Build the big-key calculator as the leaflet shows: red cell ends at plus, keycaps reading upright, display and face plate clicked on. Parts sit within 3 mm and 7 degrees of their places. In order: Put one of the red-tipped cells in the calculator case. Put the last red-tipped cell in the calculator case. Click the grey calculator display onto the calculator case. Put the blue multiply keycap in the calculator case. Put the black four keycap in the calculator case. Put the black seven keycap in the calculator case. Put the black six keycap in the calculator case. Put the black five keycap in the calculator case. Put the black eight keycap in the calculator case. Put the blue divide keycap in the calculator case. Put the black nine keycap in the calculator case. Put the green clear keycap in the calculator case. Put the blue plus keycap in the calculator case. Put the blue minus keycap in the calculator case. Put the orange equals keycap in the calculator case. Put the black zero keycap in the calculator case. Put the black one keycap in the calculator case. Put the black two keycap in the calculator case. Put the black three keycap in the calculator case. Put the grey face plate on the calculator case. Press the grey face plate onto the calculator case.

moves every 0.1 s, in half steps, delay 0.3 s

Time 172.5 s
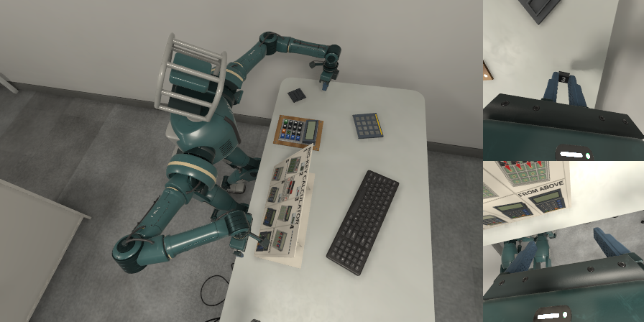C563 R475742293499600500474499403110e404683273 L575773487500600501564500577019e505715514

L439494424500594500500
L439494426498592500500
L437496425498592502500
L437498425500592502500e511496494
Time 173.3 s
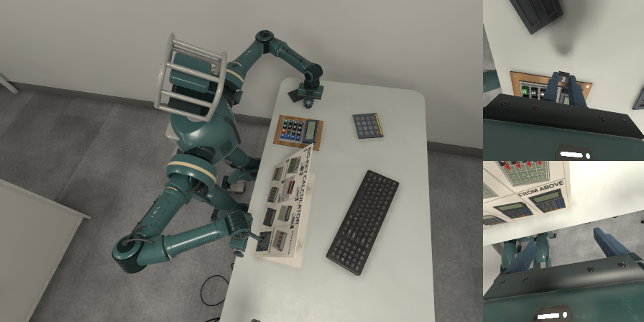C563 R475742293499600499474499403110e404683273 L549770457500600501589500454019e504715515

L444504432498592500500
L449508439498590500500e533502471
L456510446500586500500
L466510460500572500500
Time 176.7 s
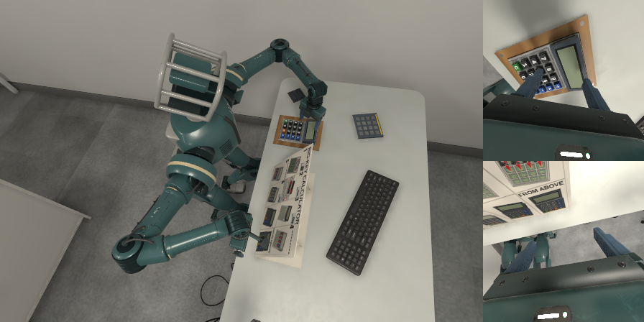C563 R475742293499600500474499403110e404682273 L555767432493599493580501441077e520717499

L594502505494408499500
L595504503492408497500e521498471
L595504503493408495500
L594506505495410493500
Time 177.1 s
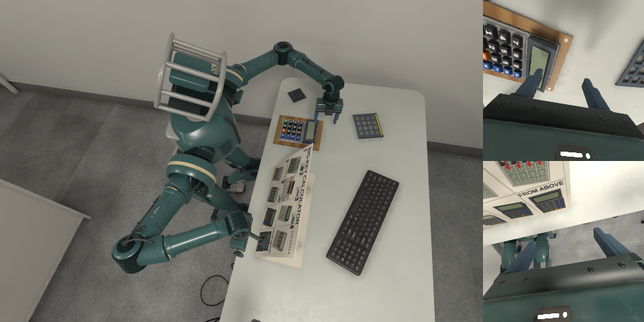C563 R475742293499600500474499403110e404682273 L574767432499599485600501503077e524718494

L592510506495410493500
L590514508495408493500
L584518509497408493500
L574524508499414492500e523500445
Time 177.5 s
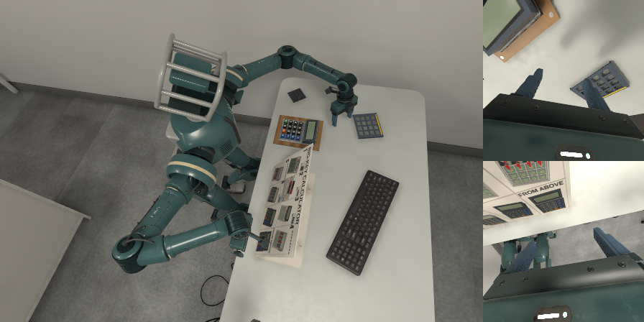C563 R475742293499600499474499403110e404683273 L593768433512598485577501564077e528718486

L562528506499422492500
L541528507499440492500
L524528504501458494500
L510518502501480496500
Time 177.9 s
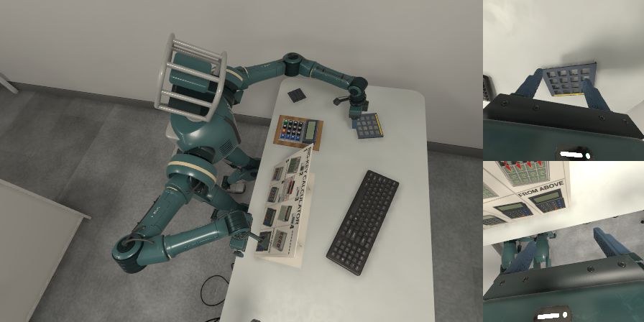C563 R475742293499600499474499403110e404683273 L610773434523597494523500597077e533719474

hold
hold
L500500500500500500500
hold
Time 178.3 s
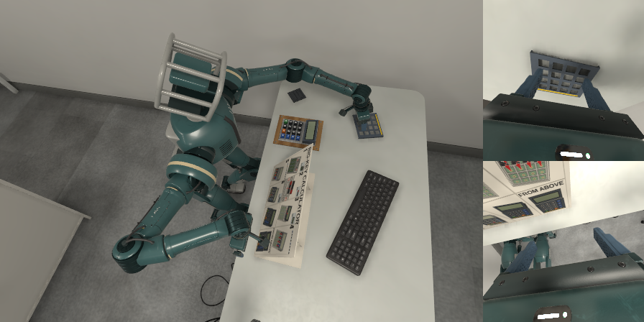C563 R475742293499600499474499403110e404683273 L614777435527596501497500600077e534721471

L500500500
hold
L500512500
L500524500
L500528500
L500522500
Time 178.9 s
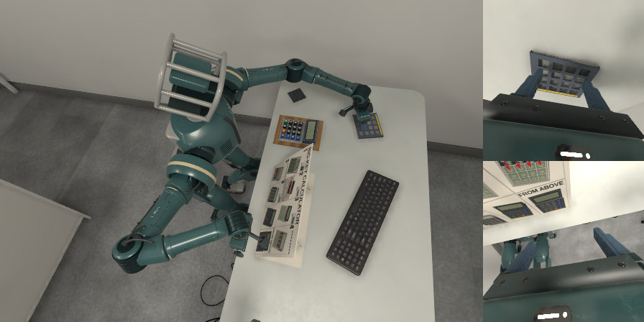C563 R475742293499600500474499403110e404683273 L614778435527596501497500600077e534721471

L500514498
L500510498
hold
hold
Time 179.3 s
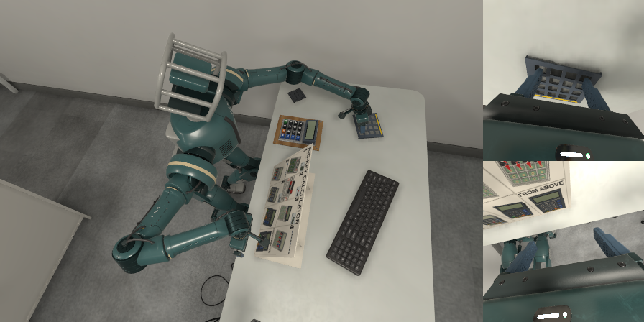C563 R475742293499600500474499403110e404683273 L614783435527596501497500600077e534723470

L500500500500500500481
hold
hold
hold
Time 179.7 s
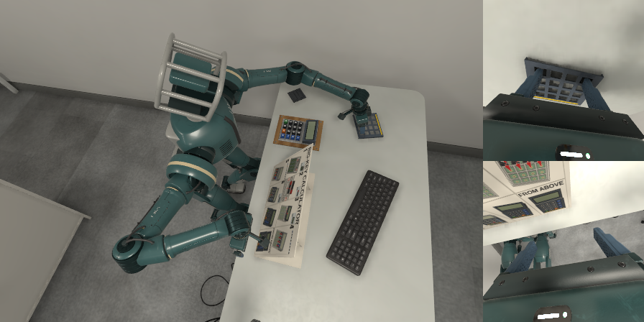C563 R475742293499600500474499403110e404683273 L614783435527596501497500600074e534724470

hold
L500500500500500500492
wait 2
L500478500500502500500
L496456499500508500500
L484438498500532500500
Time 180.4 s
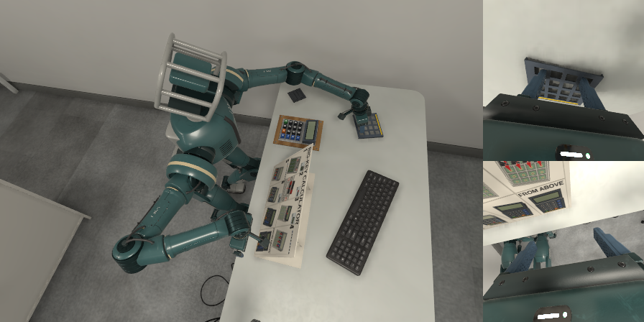C563 R475742293499600500474499403110e404683273 L614783435527596501497500600064e534724470

L470436495502556502500
L460440494502570502500e486470548
L451452492500576502500
L442464493500576502500
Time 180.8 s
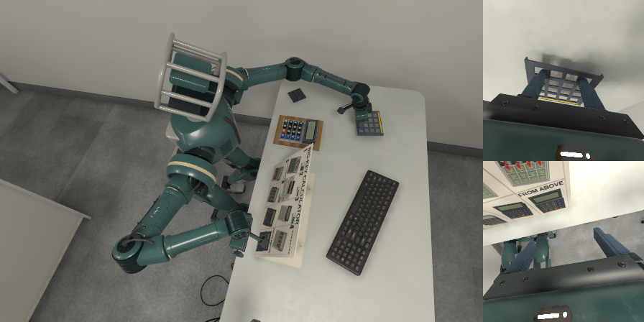C563 R475742293499600500474499403110e404683273 L611772434526596495519500598064e533720475

L438472492502576502500
L438478492502576502500
L436482494502576502500
L434486496502576502500
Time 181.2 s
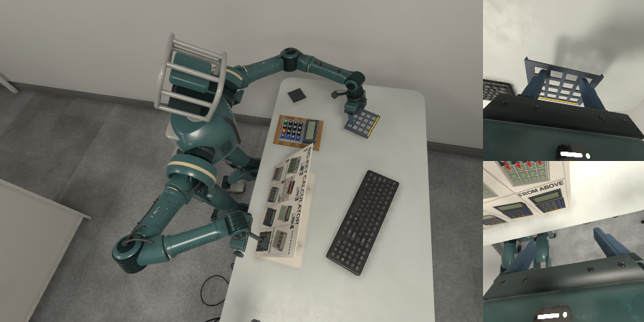C563 R475742293499600500474499403110e404683273 L600763433519597483567500574064e529716486

L432490495502578502500
L432492495502578502500e484494524
L432494495502576502500
L430496495502576500500
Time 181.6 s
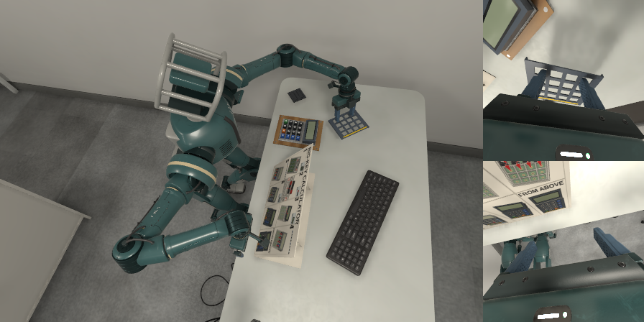C563 R475742293499600500474499403110e404683273 L586760432507597477596500527064e525717492

L430498497500576500500
L431500499500576500500
L433502500502576500500
L434506498502576500500
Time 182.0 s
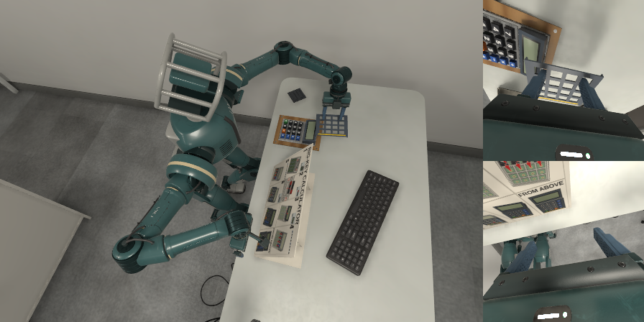C563 R475742293499600500474499403110e404683273 L572759431494597478596500472064e523716496

L435508500502576500500e497498504
L437512502502576500500e497498504
L439514501500576500500e497500504
L441520501500576500500
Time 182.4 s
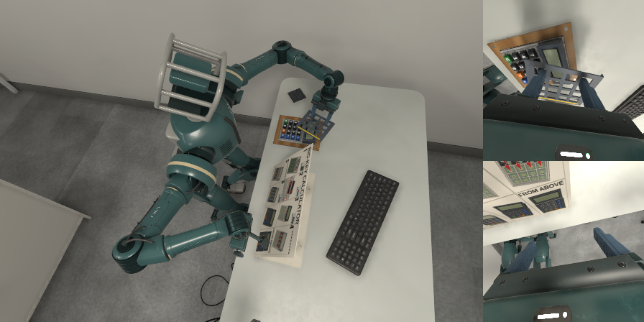C563 R475742293499600500474499403110e404683273 L558760431483597485567501426064e521717497

L445526502500576498500
L451534502500576498500
L459542502500570500500
L472544500500554500500
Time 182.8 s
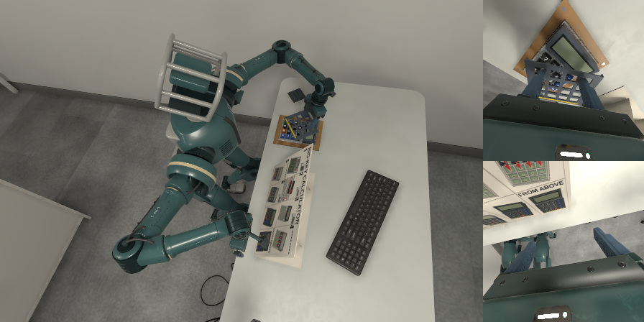C563 R475742293499600500474499403110e404683273 L546764432479598497518501402064e521718498

L484542499500534500500
L494526501500516500500
L500508500500506500500
L500500500
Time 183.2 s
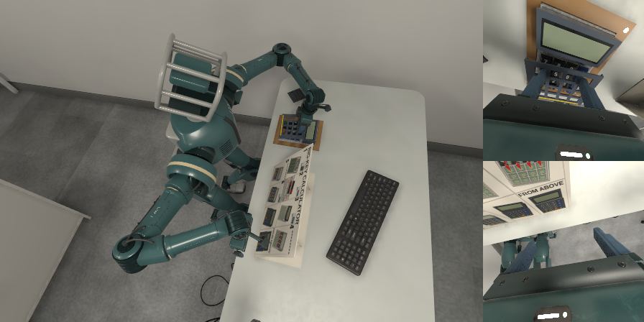C563 R475742293499600500474499403110e404683273 L539773432480598506478501402064e521722497

hold
hold
hold
L500512500
L500524498
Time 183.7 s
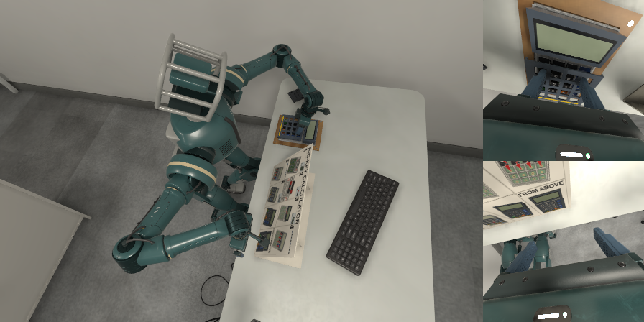C563 R475742293499600499474499403110e404683273 L539774432480598506476501403064e521722497

L500524498
L502516500500500498514
L500508500500500498513
hold
L500500500
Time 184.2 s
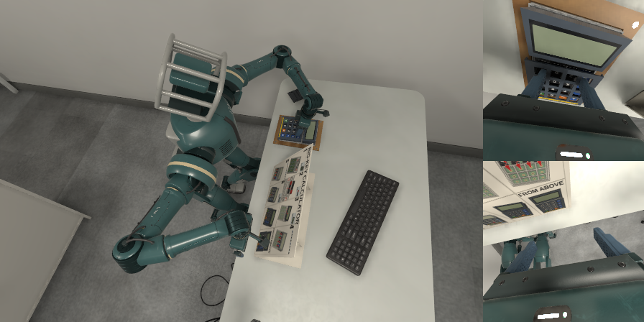C563 R475742293499600500474499403110e404683273 L539778432480598506476501403065e521724497

L498500502500500502533
L487498504
L473496506501500504500
L464494509501500506500
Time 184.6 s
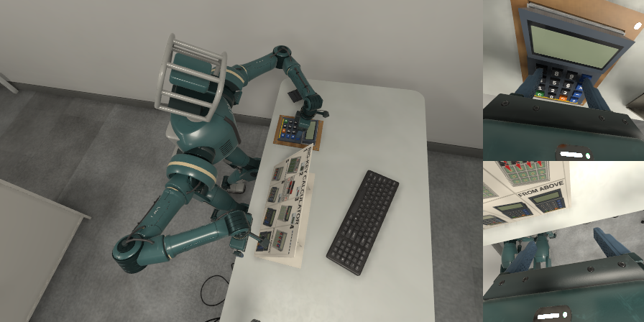C563 R475742293499600500474499403110e404683273 L539779432480598506476501403077e521724497

L462494510501500508500
L466494509501500508500e492492511
L470496508503500507500
L483498505
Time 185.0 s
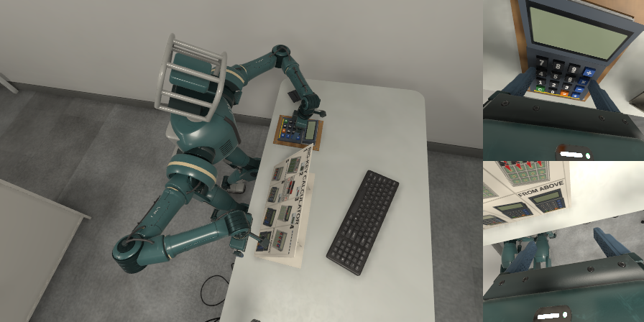C563 R475742293499600500474499403110e404683273 L534778433477597507476501403110e519724499

L491500503
L498500500
hold
hold
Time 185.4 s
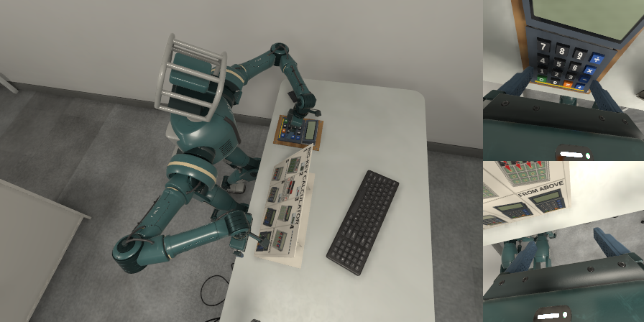C563 R475742293499600500474499403110e404683273 L529777435474596508476502403110e518723501

L500506498
L500512498
L500514498
L500512500
L500510500
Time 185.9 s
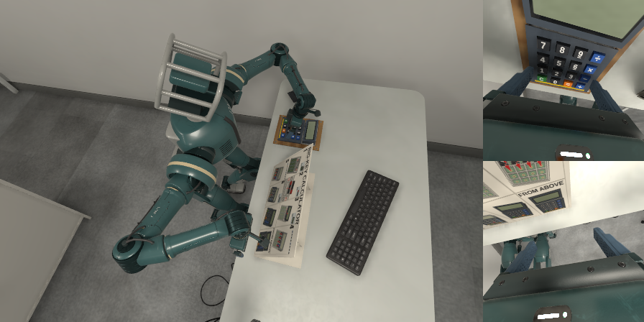C563 R475742293499600500474499403110e404683273 L529778434474596508476501403110e518723500

L500508500
L500506500
L500506500
hold
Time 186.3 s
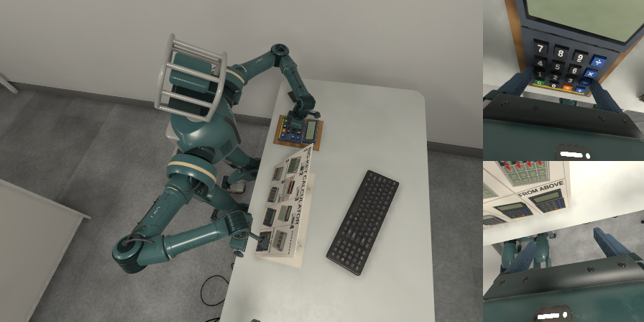C563 R475742293499600500474499403110e404683273 L529781434474596508476502403110e518724500

hold
L500488500500500500500
L500468500
L498436500
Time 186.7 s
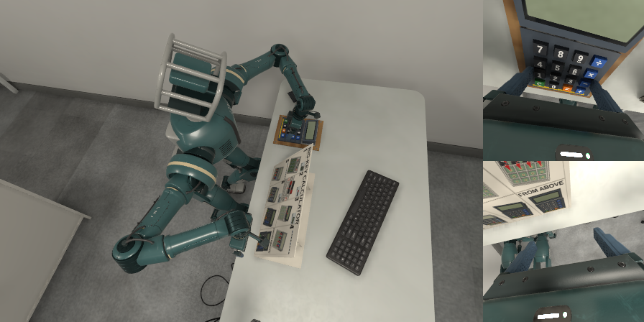C563 R475742293499600499474499403110e404683273 L529781434474596508475501403110e518724500

L492414497
L477402492
L464406486
L460432486e509470491
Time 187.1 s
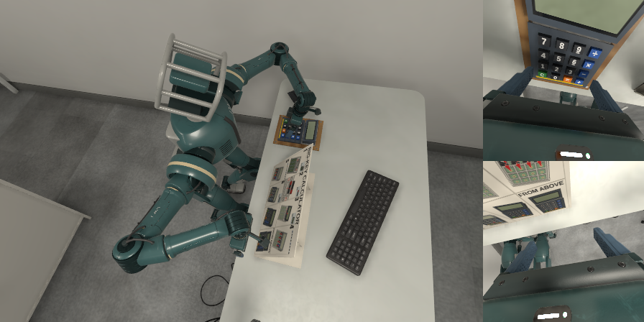C563 R475742293499600500474499403110e404683273 L528769434474596507475501403110e518720501

L464460486
L477484492
hold
hold
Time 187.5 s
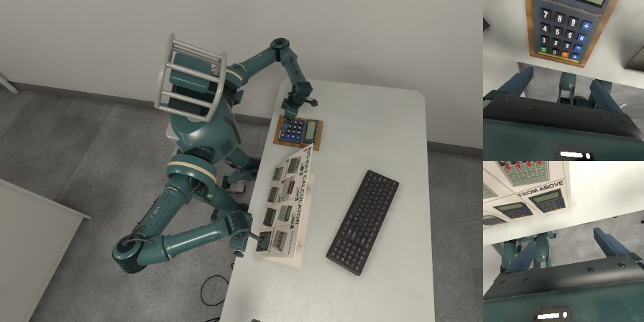C563 R475742293499600499474499403110e404683273 L520755431474596508475501403110e520715499

hold
hold
hold
hold
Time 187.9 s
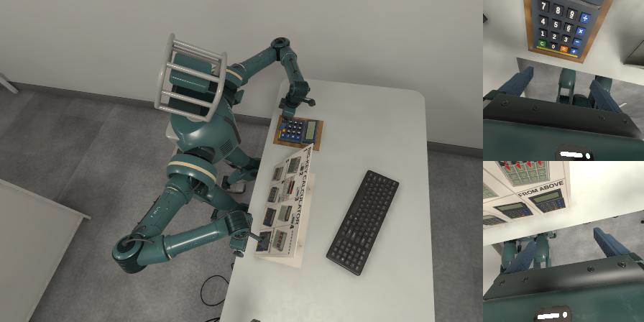C563 R475742293499600500474499403110e404683273 L519754431474596508475501403110e520714499

hold
hold
hold
hold
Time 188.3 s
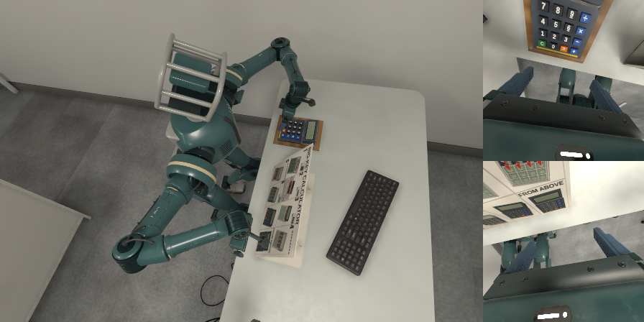C563 R475742293499600500474499403110e404683273 L519754431474596508475501403110e520714499

hold
hold
hold
hold
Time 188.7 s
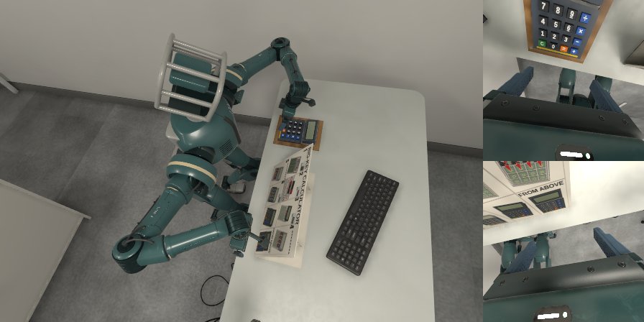C563 R475742293499600500474499403110e404683273 L519754431474596508475501403110e520714499

done
